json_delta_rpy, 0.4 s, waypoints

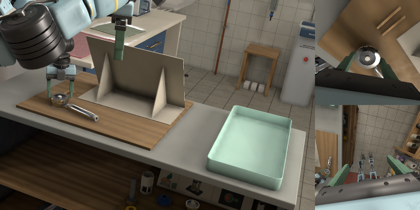R 481 -130 446, 0 0 -100, 0 -100 0, 110. L 264 431 57, 0 -2 -100, 98 18 0, 73. Base. Camera 483 -1146 754, 10 91 -40, 99 -5 13

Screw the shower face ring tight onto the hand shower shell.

{"right": {"position": {"x": 0.3, "y": 0.2, "z": -0.3}}, "left": {"position": {"x": 0.0, "y": -0.1, "z": -5.0}, "rotation": {"roll": 0.5, "pitch": -0.5, "yaw": -43.3}, "grip": 0.57}}
